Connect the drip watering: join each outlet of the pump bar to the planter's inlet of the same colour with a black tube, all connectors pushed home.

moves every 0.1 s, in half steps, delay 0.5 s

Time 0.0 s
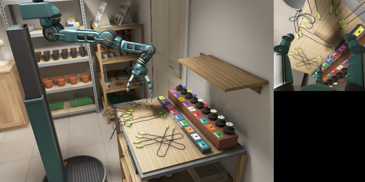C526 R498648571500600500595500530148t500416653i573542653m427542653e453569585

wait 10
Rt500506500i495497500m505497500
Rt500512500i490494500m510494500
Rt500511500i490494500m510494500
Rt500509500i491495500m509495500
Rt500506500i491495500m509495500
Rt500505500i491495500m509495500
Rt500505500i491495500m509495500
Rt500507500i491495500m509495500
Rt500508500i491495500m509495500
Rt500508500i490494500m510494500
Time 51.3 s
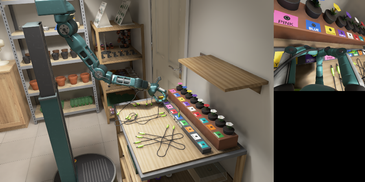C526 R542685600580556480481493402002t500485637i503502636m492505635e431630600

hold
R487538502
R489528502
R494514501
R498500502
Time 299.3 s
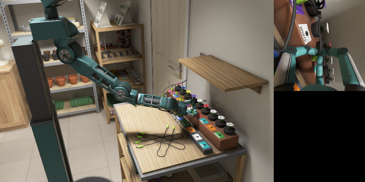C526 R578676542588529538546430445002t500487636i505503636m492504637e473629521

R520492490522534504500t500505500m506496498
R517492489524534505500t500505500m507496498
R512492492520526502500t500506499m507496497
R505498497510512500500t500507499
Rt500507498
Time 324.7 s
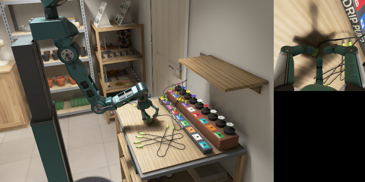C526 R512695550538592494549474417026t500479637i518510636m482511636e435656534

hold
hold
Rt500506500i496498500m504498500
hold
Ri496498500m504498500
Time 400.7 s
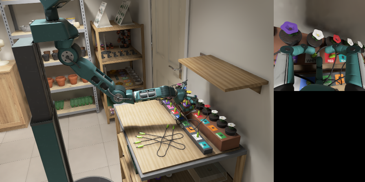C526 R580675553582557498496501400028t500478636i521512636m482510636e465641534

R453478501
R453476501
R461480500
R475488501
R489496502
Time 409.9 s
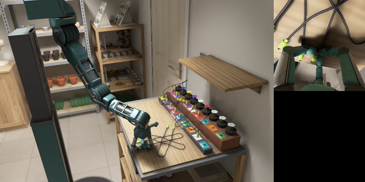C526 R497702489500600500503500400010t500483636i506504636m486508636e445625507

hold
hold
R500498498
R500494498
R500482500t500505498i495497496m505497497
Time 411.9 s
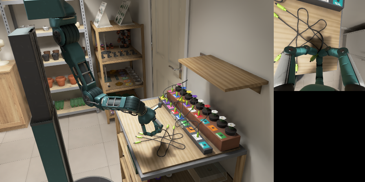C526 R517677487547588491486498401004t500485636i505503635m491505635e434632513

hold
R500502500
hold
hold
hold
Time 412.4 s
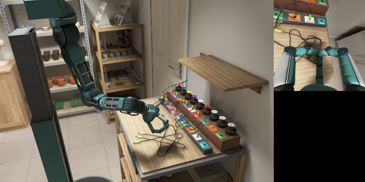C526 R528669485567572483476500403004t500485636i505503635m491505635e431633515

hold
hold
hold
hold
hold
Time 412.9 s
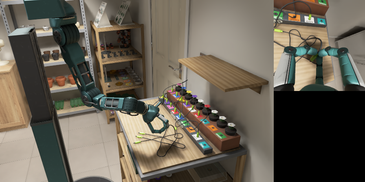C526 R528669485567572483476500403004t500485636i505503635m491505635e431633515

hold
hold
R500498500
Re502508500
Re502514498
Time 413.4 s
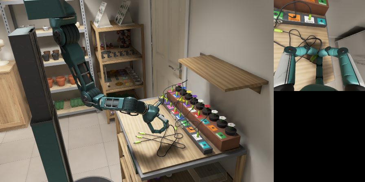C526 R528669485567572483476500403004t500485636i505503635m491505635e431633515

Re502518498
Re502520498
Re505526497
Re505530497
R500498500e507532495
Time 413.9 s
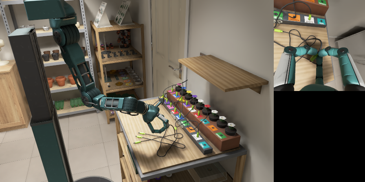C526 R528669485567572483476500403004t500485636i505503635m491505635e431634515

Re507532495
Re509534496
Re509536494
Re512536492
Re512536492
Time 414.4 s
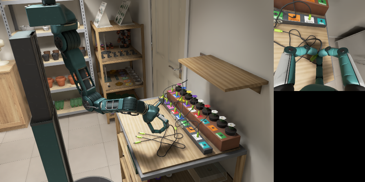C526 R528669485567572483476500403004t500485636i505503635m491505635e432640515

Re512534492
Re514534491
Re514534491
Re514534491
Re517532489
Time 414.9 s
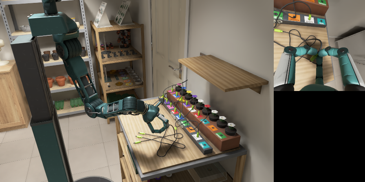C526 R528669485567572483476500403004t500485636i505503635m491505635e434650513

Re517532489
Re517532489
Re517526489
Re512520492
R500502500e509516494
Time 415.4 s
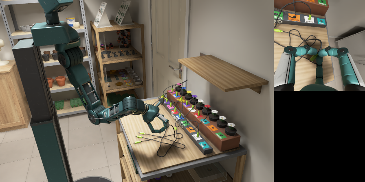C526 R528669485567572483476500403004t500485636i505503635m491505635e437659511

Re507512495
hold
Re505506497
hold
hold
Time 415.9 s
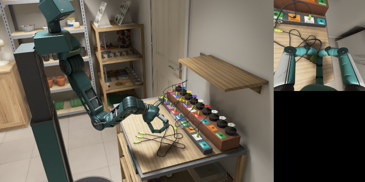C526 R528669485567572483476500403004t500485636i505503635m491505635e441667508

hold
hold
R517500497499498494500
R538498495500498488500
R565494491500496478500
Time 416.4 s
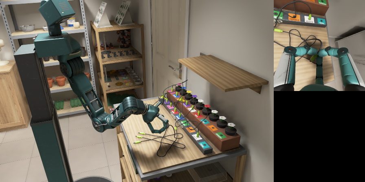C526 R528669485567572483476500403004t500485636i505503635m491505635e443669507

R591492484500496467500
R606492481500498461500
R612494480496502458500t500506497i494496495m506496496
R614502480491508462500t500507496i493496494m507496495
R612512480489514465500
R599528483483516472500
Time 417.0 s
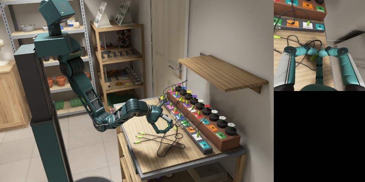C526 R536668483574565485478502403004t500485636i505503635m491505635e444668506

R580540488481516482500
R551544492486512491500
R523542497491508496500
R508530500
R502518500t500505497i495497496m505497497
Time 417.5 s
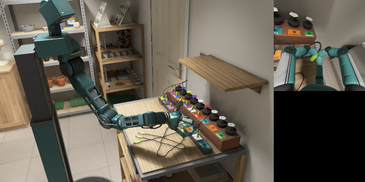C526 R567667478591536479475506403004t500485636i505503635m491505635e454662505

R500510500
hold
hold
hold
R501506506498500500500
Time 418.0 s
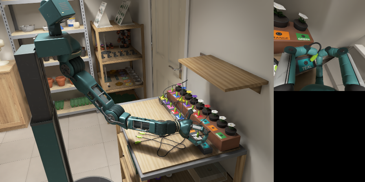C526 R579677475591525467466498406004t500485636i505503635m491505635e461657506

R502514509496500497500
R504520511496500497500
R505522507496500497500
R506520501
R503516496498500500500
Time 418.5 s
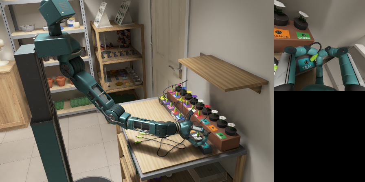C526 R579678475591525467466498406004t500485636i505503635m491505635e461656506

R501510496
R500510500
Rt500506497i494497495m506497496
Rt500507497i493496495
Rt500507496i492496494m507496495
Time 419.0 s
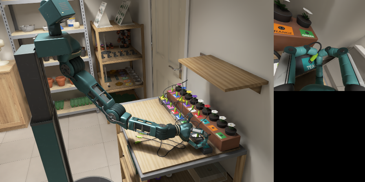C526 R580683477592522466467496406004t500485636i505503635m491505635e463655507

hold
Rt500508496m507496495
R499506504503498507500
R497506504507498516500
R495506505509500526500
